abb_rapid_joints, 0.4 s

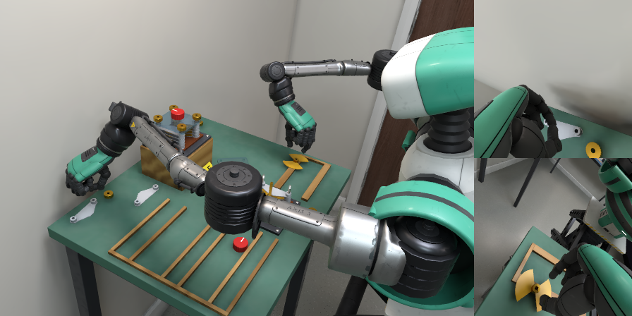R joints 107 54 -93 99 120 -112 -127, 421 -241 63, 1 1 -100, -100 6 -1, 15, tips 15 26 125, 15 68 126, 6 44 74, -10 40 66, -21 39 60. L joints 102 12 -90 37 54 -80 77, 756 216 47, 0 0 -100, -65 -76 0, 0, tips 17 -39 106, 19 -51 107, 7 -43 68, -10 -41 61, -21 -40 55. Torso joints 166. Base. Camera 127 748 709, 36 -74 -57, -87 -48 8
T_ROB_R: MoveAbsJ [106.5,54.5,-93.4,98.9,120.5,-112.2,-126.9], vmax, fine, tool0;
T_ROB_R: g_MoveTo 15.3;
T_ROB_R: Set_thumb [15.4,25.6,124.9];
T_ROB_R: Set_index [15.5,68.2,125.7];
T_ROB_R: Set_middle [6.3,43.7,74.2];
T_ROB_R: Set_ring [-9.8,40.0,66.2];
T_ROB_R: Set_little [-21.5,39.2,59.7];
T_ROB_L: MoveAbsJ [101.9,12.3,-89.9,36.6,53.5,-79.6,77.2], vmax, fine, tool0;
T_ROB_L: g_MoveTo 0.0;
T_ROB_L: Set_thumb [17.3,-39.4,105.9];
T_ROB_L: Set_index [19.3,-51.2,107.0];
T_ROB_L: Set_middle [6.7,-43.3,68.4];
T_ROB_L: Set_ring [-9.8,-41.1,60.6];
T_ROB_L: Set_little [-21.3,-40.0,55.2];
Set_torso [165.7];
Set_base [0.0,0.0,0.0];

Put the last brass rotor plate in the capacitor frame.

T_ROB_R: MoveAbsJ [106.8,54.5,-94.4,99.0,119.8,-112.4,-128.7], vmax, fine, tool0;
T_ROB_R: g_MoveTo 14.9;
T_ROB_R: Set_thumb [15.5,25.7,124.9];
T_ROB_R: Set_index [15.4,68.4,125.8];
T_ROB_R: Set_middle [6.5,43.7,74.1];
T_ROB_R: Set_ring [-9.8,40.1,65.6];
T_ROB_R: Set_little [-21.3,39.3,59.8];
T_ROB_L: MoveAbsJ [101.8,12.3,-89.9,36.6,53.5,-79.5,77.2], vmax, fine, tool0;
T_ROB_L: g_MoveTo 0.2;
T_ROB_L: Set_thumb [17.7,-40.4,104.6];
T_ROB_L: Set_index [19.3,-49.5,106.4];
T_ROB_L: Set_middle [6.6,-43.3,68.9];
T_ROB_L: Set_ring [-9.9,-41.2,60.6];
T_ROB_L: Set_little [-20.9,-40.1,55.3];
Set_base [0.1,0.1,0.0];
